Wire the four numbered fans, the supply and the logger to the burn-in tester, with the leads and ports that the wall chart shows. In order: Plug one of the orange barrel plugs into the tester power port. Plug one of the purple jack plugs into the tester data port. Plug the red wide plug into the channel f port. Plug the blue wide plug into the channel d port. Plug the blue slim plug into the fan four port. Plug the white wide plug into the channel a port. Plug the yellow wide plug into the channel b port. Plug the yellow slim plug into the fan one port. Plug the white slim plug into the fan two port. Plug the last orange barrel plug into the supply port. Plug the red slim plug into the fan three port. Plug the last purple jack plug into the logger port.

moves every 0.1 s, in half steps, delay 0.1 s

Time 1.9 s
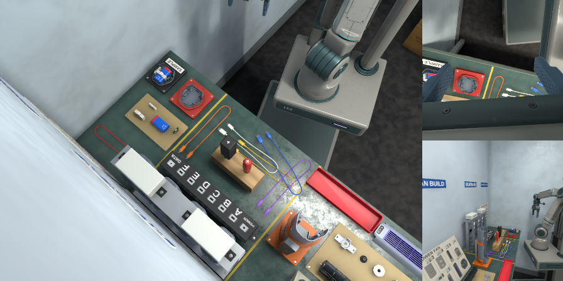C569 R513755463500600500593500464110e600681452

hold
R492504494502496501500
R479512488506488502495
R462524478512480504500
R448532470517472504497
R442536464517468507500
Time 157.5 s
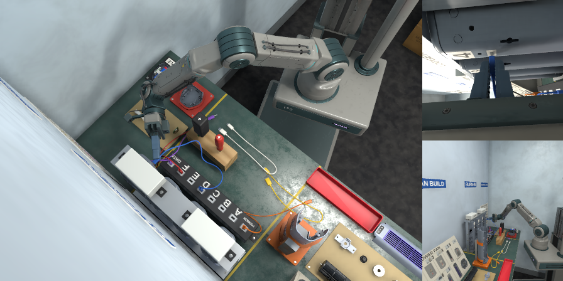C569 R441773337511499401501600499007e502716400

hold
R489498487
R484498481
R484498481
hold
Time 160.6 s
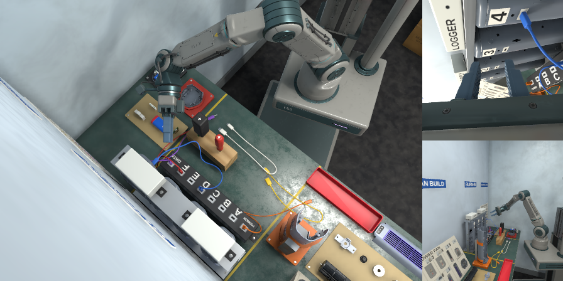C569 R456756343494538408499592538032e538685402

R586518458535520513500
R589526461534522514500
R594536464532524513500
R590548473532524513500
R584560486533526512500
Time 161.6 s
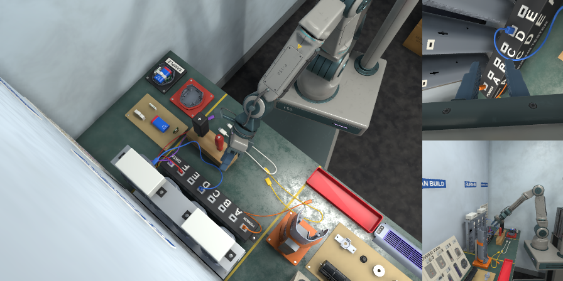C569 R495781335454576454509556582032e567676408

R530588551536524508500
R522586562534524507500
R515584572536522508500
R507580583536522508500
R498572592537522507500
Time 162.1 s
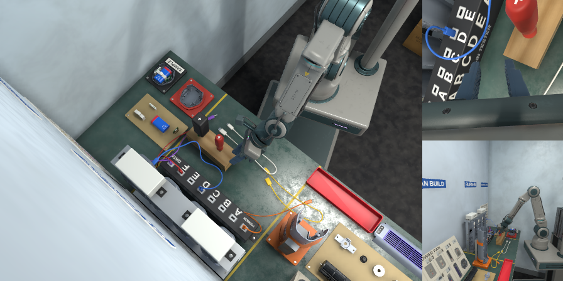C569 R501804353442581492525527593032e563680393

R492564600536522508500
R487556608536520508500
R482556605533518509500
R475558590526514509500
R473560562515508506500
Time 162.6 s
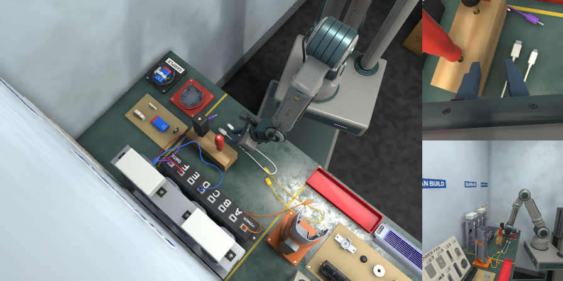C569 R498819378437574524539503592032e553690376

R476552534508504503500
R484538513
hold
hold
hold
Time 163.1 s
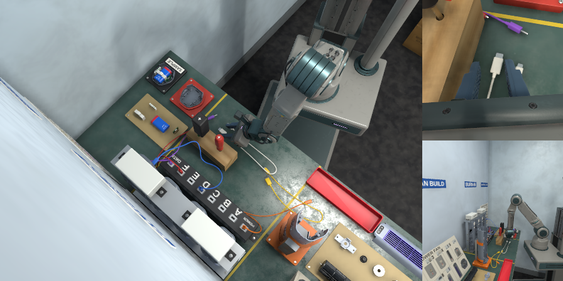C569 R494827383437572528541500591032e546697368

R500500500
R499502502500500500497
R495514507500502500500
R492524511500506500500
R490530510
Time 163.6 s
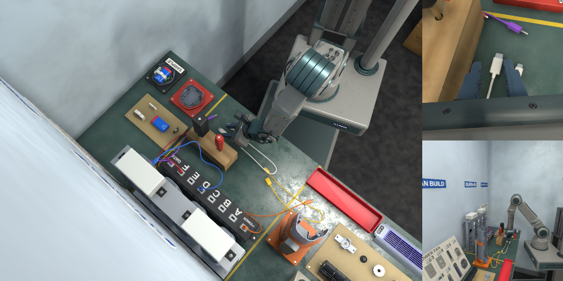C569 R494829384437572529542500591029e544699367

R490528507500504500500
R492524504
R494520501
R499512502
hold
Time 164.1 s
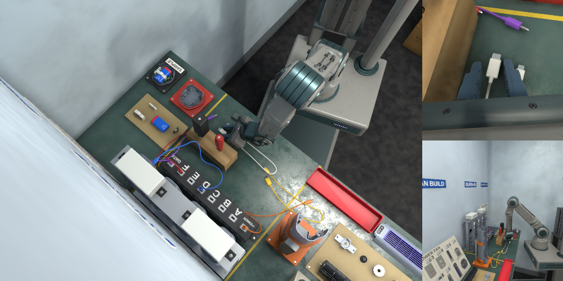C569 R492835385438572531544500590029e540705363

hold
hold
R499502502500500500471
hold
hold
hold
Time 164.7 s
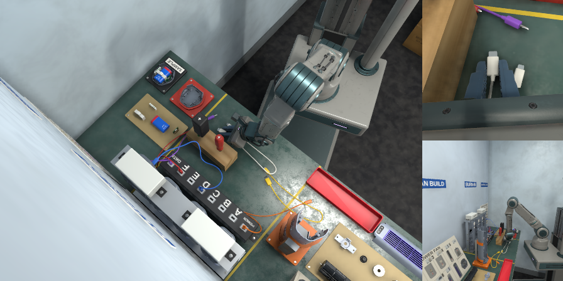C569 R492835385438572531544500590015e540705363

hold
hold
Re505502493
R498502499e522506479
Re538510468
Re544514463
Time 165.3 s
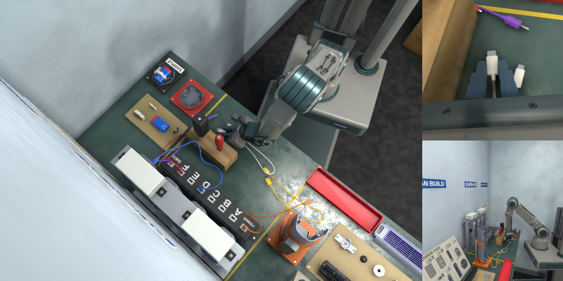C569 R492835385438572531544500590015e544706360

Re547516462
Re547518462
R501502498e546518466
R501492498e537504482
R501478498e532486500
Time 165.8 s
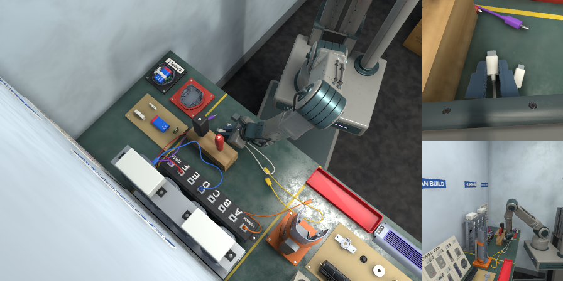C569 R492834385438572531544500590015e555709352

R498462499499502502500e531472515
R498454499498504503500e538466519
R498446499497506508500
R500440497497508510500
R498428496495510511500
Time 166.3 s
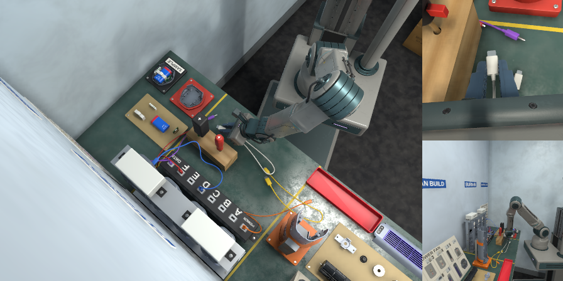C569 R492823385436570531547504588015e564701357

R498416496495510511500
R500402497492512511500
R501396496491512513500
R499388494488514514500
R496384495487516515500
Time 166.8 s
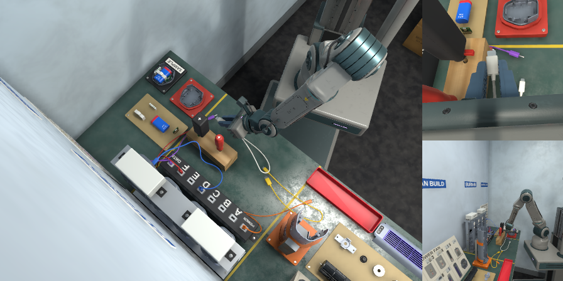C569 R491795383432565532555517581015e573683381

R495382497485518514500
R494382498484518513500
R494380498482516512500
R494380498480514510500
R491380499480514508500
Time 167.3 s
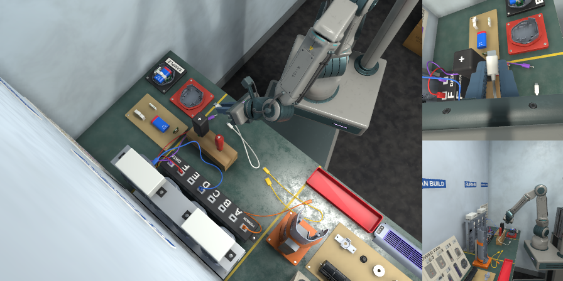C569 R490769382430564532562533571015e572674417

R490380500480512508500
R488380504480510508500
R488380506477508508500e486514596
R485380507477508508500e487518584
R485380507478506507500e490518569
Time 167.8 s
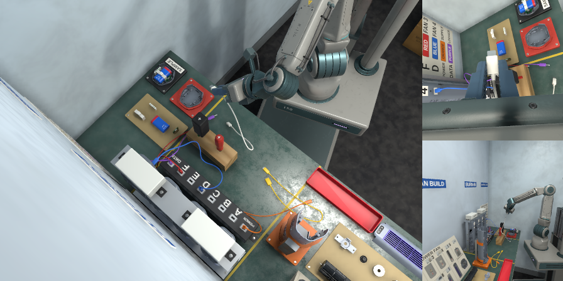C569 R488737382429566524566550556015e569677443

R486380510478506507500e497516557
R486378512477504508500e498514550
R487380515476504510500e499514543
R487380515477502511500e500512534
R490380515477502511500e500510527
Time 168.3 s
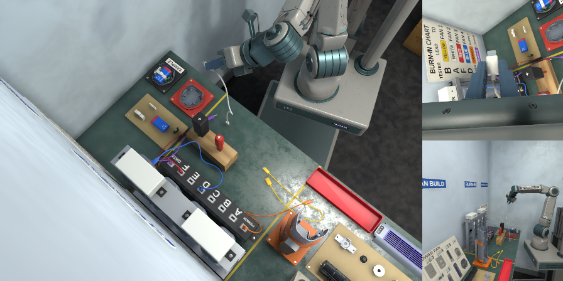C569 R485710385426566514564563545015e568681456

R493380517477500511500e501510523
R498382516476498513500e499510522
R504384518476498513500e499510522
R516392512475494511500e498510523
R529406508473492510500e499512526
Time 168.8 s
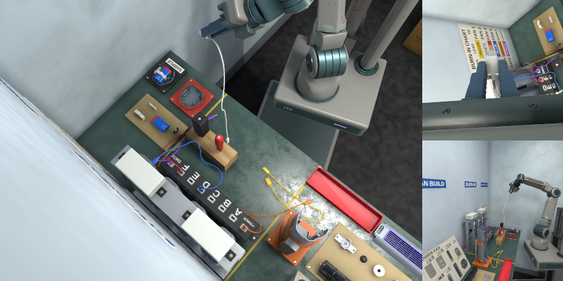C569 R486681388420560499557576532015e568683461

R540430502475488507500
R547452496478486504500e485522538
R545474495479486502500e468526541
R542490496480488500500e459530540
R541508495482488497500e467532540
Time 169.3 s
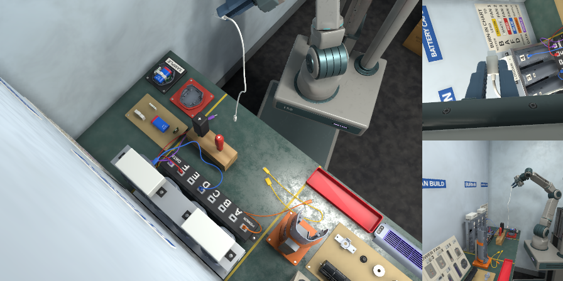C569 R497669388419555478551583522015e563689471

R545526488485486494500e468534538
R549550483486484492500e471536541
R548570480488484489500e476538544
R539588479492488487500e482534539
R531594480495490487500e486532534
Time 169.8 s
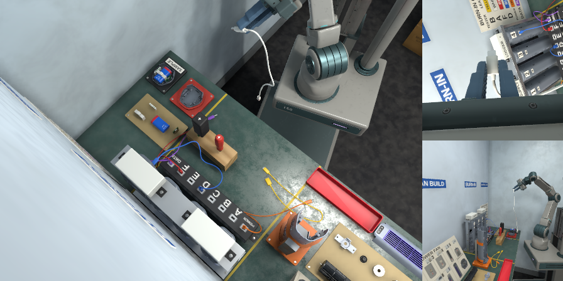C569 R508682385427557463554582518015e557697481

R519586487498494489500e489526526
R513570492500496490500e490522520
R506562495501498491500e492516514
R501560491500498493500e494514513
R497556493500500493500e495510511
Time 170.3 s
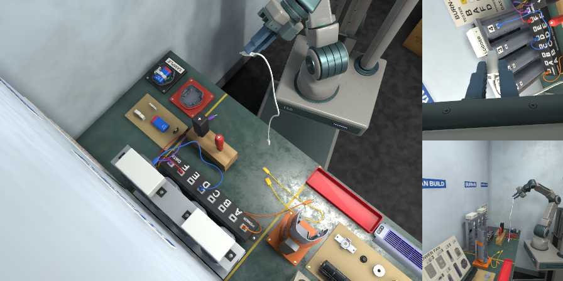C569 R511702382433562460560577519015e554703486

R497548493e495508507
R499530494501500496500
hold
hold
hold
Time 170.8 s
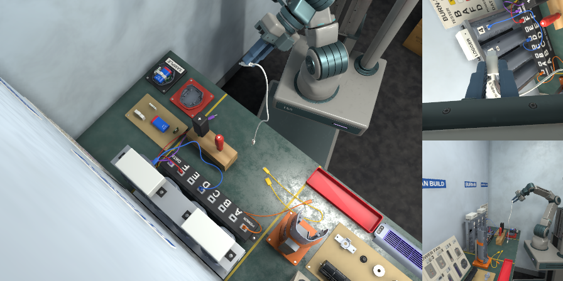C569 R511708382434564461562576520015e554704487

R500500500
hold
hold
hold
hold
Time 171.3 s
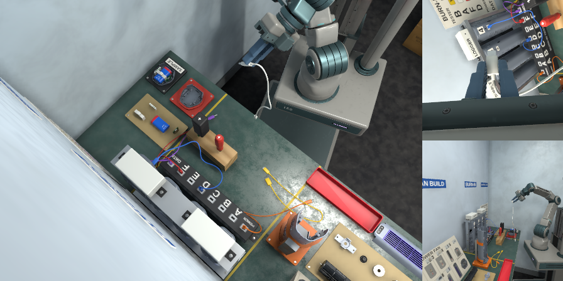C569 R511708382434564461562576520015e554704487

hold
hold
hold
hold
hold
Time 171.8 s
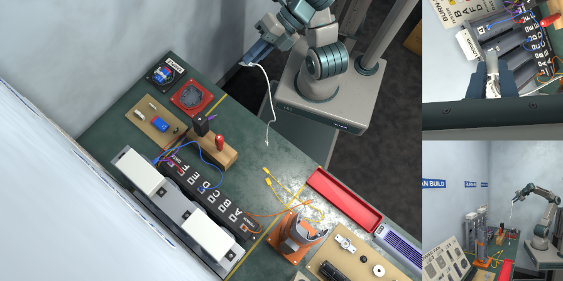C569 R511708382434564461562576520015e554704487

hold
hold
hold
hold
hold
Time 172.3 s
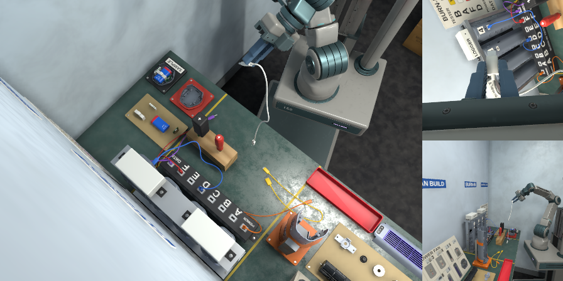C569 R511708382434564461562576520015e554704487

hold
hold
hold
hold
hold
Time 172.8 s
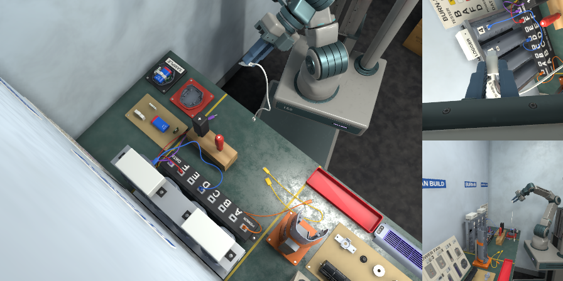C569 R511708382434564461562576520015e554704487

hold
hold
hold
hold
hold
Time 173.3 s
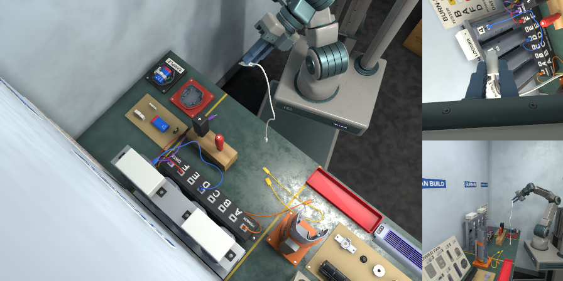C569 R511708382434564461562576520015e554704487

hold
hold
hold
hold
hold
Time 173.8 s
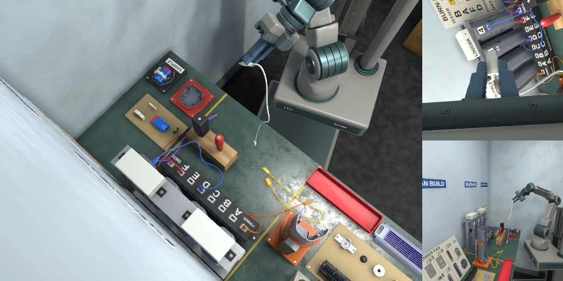C569 R511708382434564461562576520015e554704487

hold
hold
hold
hold
hold
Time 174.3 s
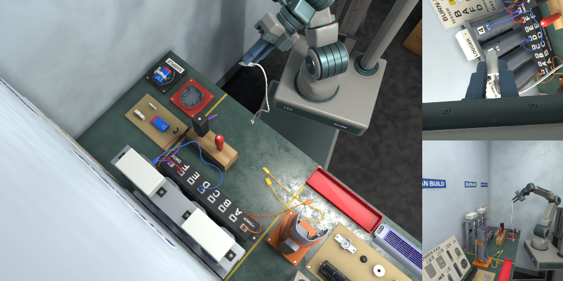C569 R511708382434564461562576520015e554704487

hold
hold
hold
hold
hold
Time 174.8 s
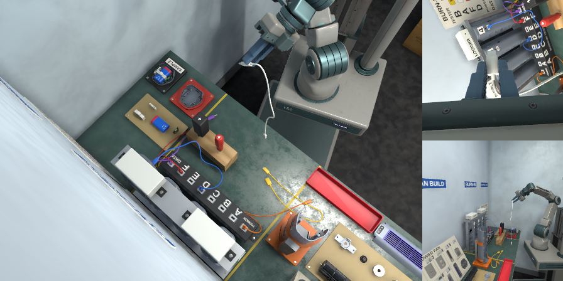C569 R511708382434564461562576520015e554704487

hold
hold
hold
hold
hold
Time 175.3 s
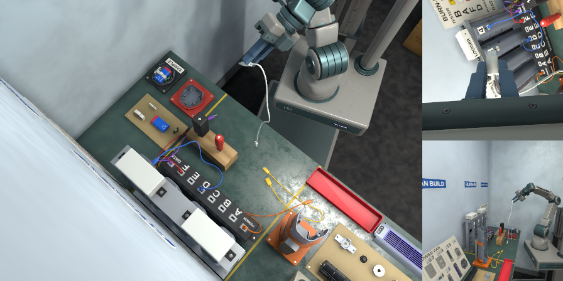C569 R511708382434564461562576520015e554704487

hold
hold
hold
hold
hold
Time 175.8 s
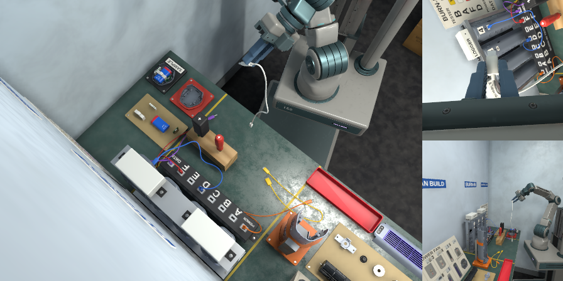C569 R511708382434564461562576520015e554704487

hold
hold
hold
hold
hold
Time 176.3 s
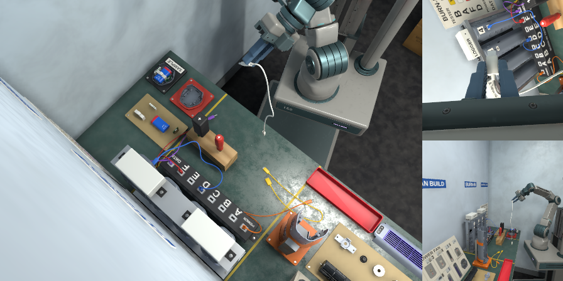C569 R511708382434564461562576520015e554704487

hold
hold
hold
hold
hold
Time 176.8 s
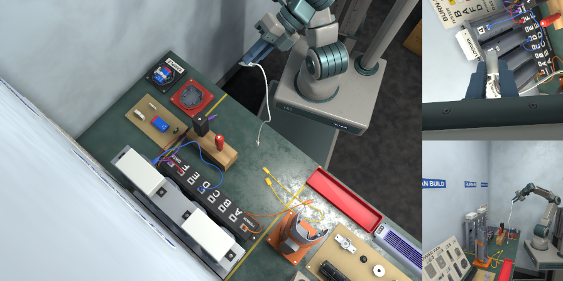C569 R511708382434564461562576520015e554704487

hold
hold
hold
hold
hold
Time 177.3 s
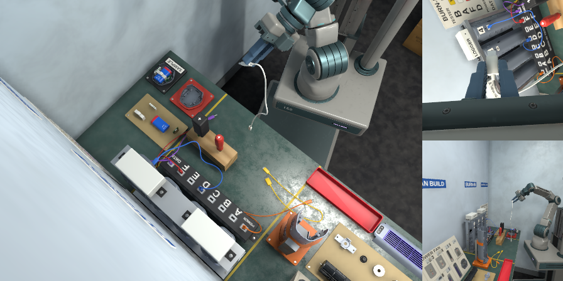C569 R511708382434564461562576520015e554704487

hold
hold
hold
hold
hold
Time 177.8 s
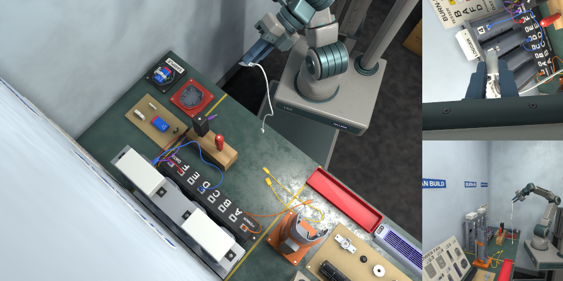C569 R511708382434564461562576520015e554704487

hold
hold
hold
hold
hold
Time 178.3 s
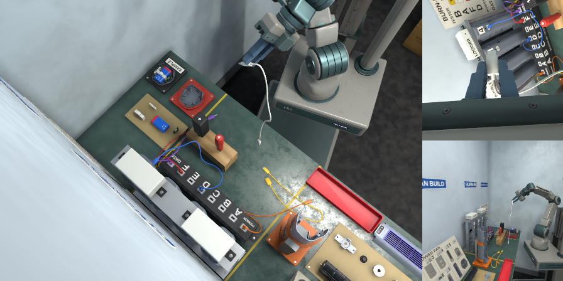C569 R511708382434564461562576520015e554704487

hold
hold
hold
hold
hold
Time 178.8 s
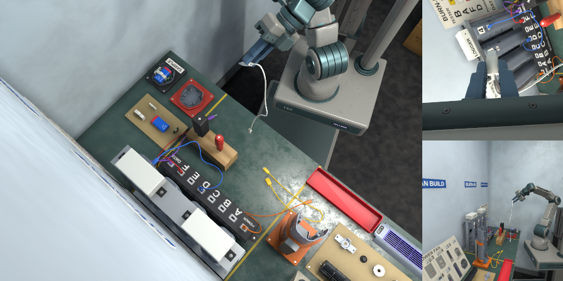C569 R511708382434564461562576520015e554704487

hold
hold
hold
hold
hold
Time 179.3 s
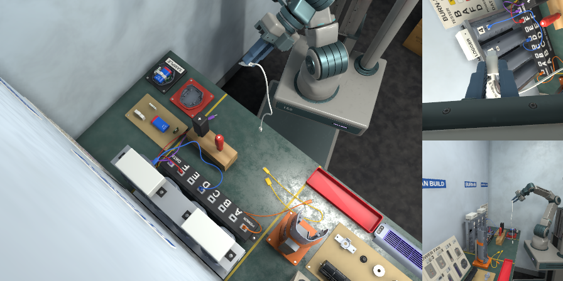C569 R511708382434564461562576520015e554704487

hold
hold
hold
hold
hold
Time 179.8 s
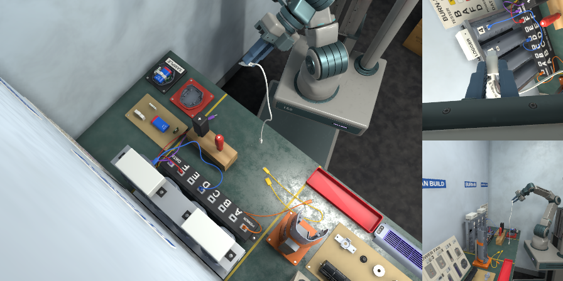C569 R511708382434564461562576520015e554704487

hold
hold
hold
hold
hold
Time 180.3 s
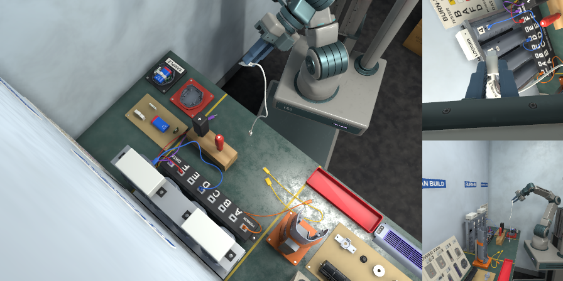C569 R511708382434564461562576520015e554704487

hold
hold
hold
hold
hold
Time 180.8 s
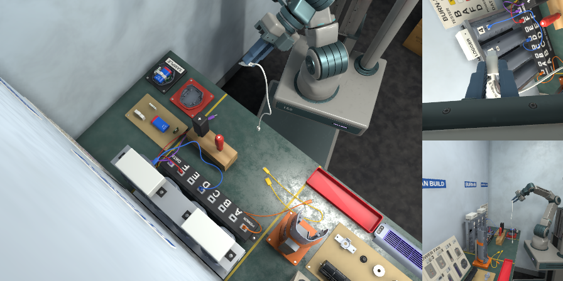C569 R511708382434564461562576520015e554704487

hold
hold
hold
hold
hold
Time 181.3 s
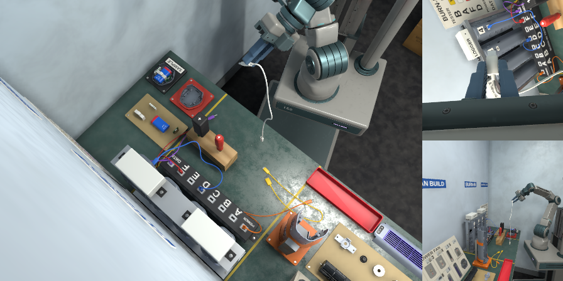C569 R511708382434564461562576520015e554704487

hold
hold
hold
hold
hold
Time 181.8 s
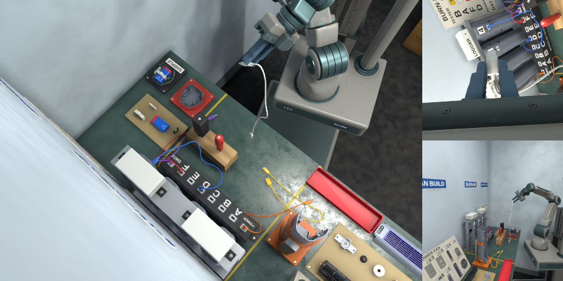C569 R511708382434564461562576520015e554704487

hold
hold
hold
hold
hold
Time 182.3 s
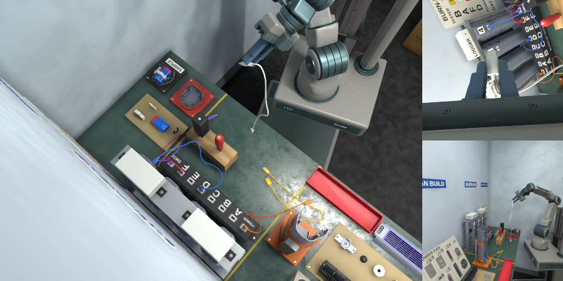C569 R511708382434564461562576520015e554704487

hold
hold
hold
hold
hold
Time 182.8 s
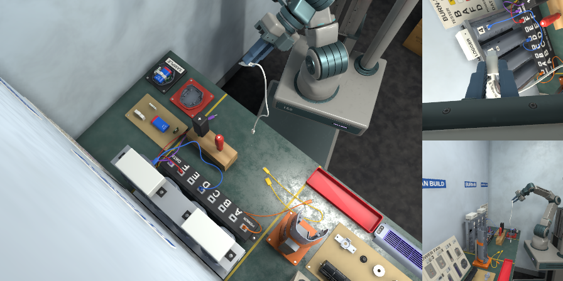C569 R511708382434564461562576520015e554704487

hold
hold
hold
hold
hold
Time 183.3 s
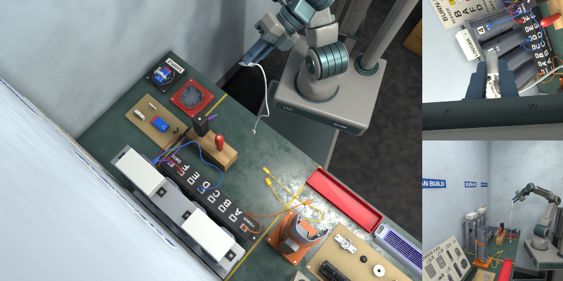C569 R511708382434564461562576520015e554704487

hold
hold
hold
hold
hold
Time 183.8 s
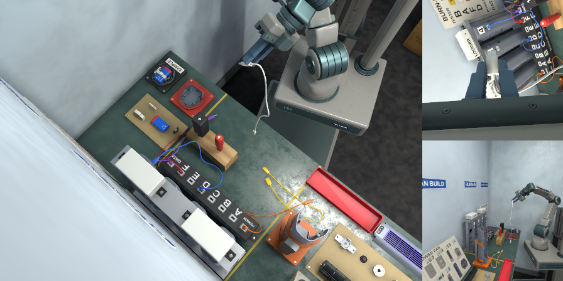C569 R511708382434564461562576520015e554704487

hold
R520500490
R539504479
R551524470
R544550473
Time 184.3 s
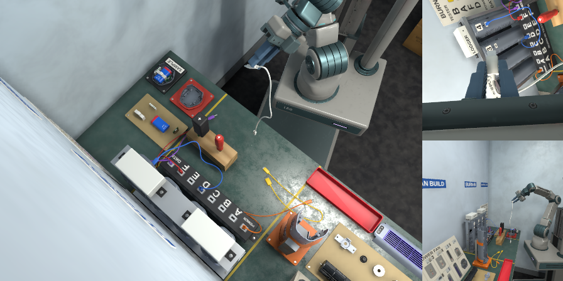C569 R517709378434564461562576520015e556701485

R525574479e502500501
R506588485e497506505
R487594484498504499500e497500498
R472596480498510496500e506484485
R455592470496518492500e511460457
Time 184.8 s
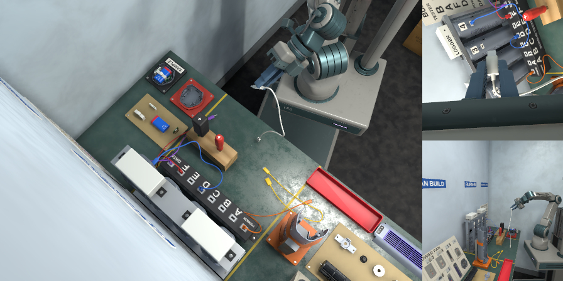C569 R517731373433564462564575517015e557700484

R439588461494524491500e515440430
R435588456493528490500e516430406
R439588451491528489500
R452586444487526484500
R464582433484524481500
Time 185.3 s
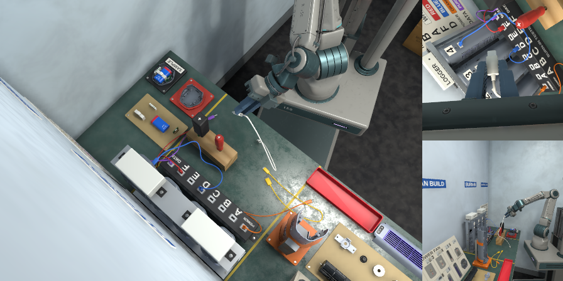C569 R503753362433570473573568496015e560684460

R481572427479522478500
R493562424475520477500
R501554422472520477500
R506550419470518476500
R509550415470518476500
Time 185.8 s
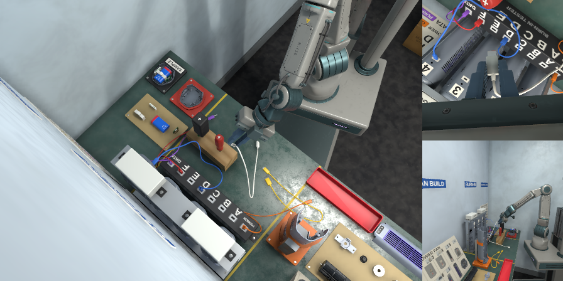C569 R501770344442576470581550470015e568675426

R507548414469518478500
R509550411470520481500
R509550411470520481500
R508554410467518481500
R508556410467518481500
